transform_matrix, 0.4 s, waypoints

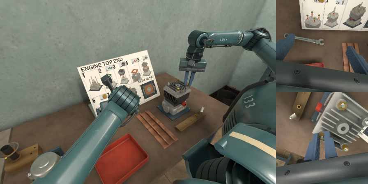R 399 -113 184, -1 0 -100, 72 69 -1, 12. L 433 267 183, 69 -13 -71, -18 -98 1, 110. Base. Camera 70 389 525, 69 -43 -58, -54 -84 -2
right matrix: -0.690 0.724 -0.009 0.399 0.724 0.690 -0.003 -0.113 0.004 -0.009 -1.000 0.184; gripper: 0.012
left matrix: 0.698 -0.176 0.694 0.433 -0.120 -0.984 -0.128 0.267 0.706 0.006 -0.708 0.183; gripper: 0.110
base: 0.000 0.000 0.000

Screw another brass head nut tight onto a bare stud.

right matrix: 0.131 0.991 -0.006 0.399 0.991 -0.131 -0.007 -0.113 -0.008 -0.005 -1.000 0.184; gripper: 0.008
